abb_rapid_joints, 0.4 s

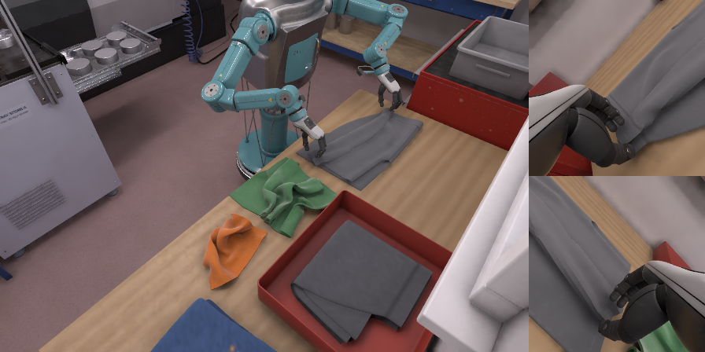R joints 26 60 -12 117 47 -69 27, 527 -363 41, 8 0 -100, 99 7 8, 33, tips 15 23 124, 21 71 125, 4 71 125. L joints 94 30 -96 109 34 -74 85, 575 76 41, 14 -1 -99, -99 8 -14, 32, tips 15 -23 125, 21 -70 125, 4 -71 125. Torso joints 210. Base. Camera 1023 -1121 867, -47 48 -74, 71 70 0
T_ROB_R: MoveAbsJ [26.1,59.9,-11.5,117.0,46.5,-68.9,27.0], vmax, fine, tool0;
T_ROB_R: g_MoveTo 32.6;
T_ROB_R: Set_thumb [14.9,23.3,124.4];
T_ROB_R: Set_index [21.1,70.9,125.2];
T_ROB_R: Set_middle [4.1,70.9,125.2];
T_ROB_L: MoveAbsJ [93.7,30.2,-96.2,108.7,34.0,-74.1,84.7], vmax, fine, tool0;
T_ROB_L: g_MoveTo 32.0;
T_ROB_L: Set_thumb [14.9,-23.5,124.7];
T_ROB_L: Set_index [21.4,-70.4,125.4];
T_ROB_L: Set_middle [4.0,-70.6,125.4];
Set_torso [209.8];
Set_base [0.0,0.0,0.0];

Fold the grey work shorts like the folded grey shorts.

T_ROB_R: MoveAbsJ [33.2,58.7,-14.9,114.3,49.7,-75.4,25.3], vmax, fine, tool0;
T_ROB_R: g_MoveTo 43.6;
T_ROB_R: Set_thumb [14.9,18.7,124.4];
T_ROB_R: Set_index [21.2,75.3,125.2];
T_ROB_R: Set_middle [4.1,75.4,125.3];
T_ROB_L: MoveAbsJ [95.4,29.4,-94.3,106.5,43.1,-75.1,80.1], vmax, fine, tool0;
T_ROB_L: g_MoveTo 41.3;
T_ROB_L: Set_thumb [14.8,-20.5,124.7];
T_ROB_L: Set_index [21.4,-73.4,125.5];
T_ROB_L: Set_middle [4.0,-73.6,125.5];
